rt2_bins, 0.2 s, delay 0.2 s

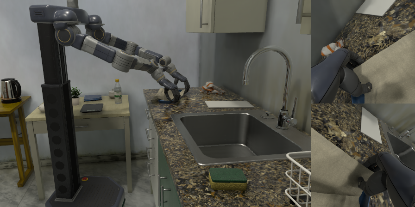R 587 27 927, 3 -1 -100, 97 -24 3, 14, tips 17 40 119, 21 65 123, 4 72 124, -12 74 121, -28 75 109. L 647 242 930, 3 -1 -100, -97 24 -3, 41, tips 15 -17 124, 21 -72 125, 4 -73 125, -12 -73 122, -28 -76 109. Base. Camera 634 -1478 1334, -9 96 -27, 100 9 -1

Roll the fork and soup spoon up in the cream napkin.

0 129 128 128 128 128 128 144 126 112 132 129 136 130 128 131 129 128 131 128 128 131 128 128 128 128 128 127 128 212 129 116 126 128 135 127 128 132 127 128 131 128 128 130 128 128 128 128
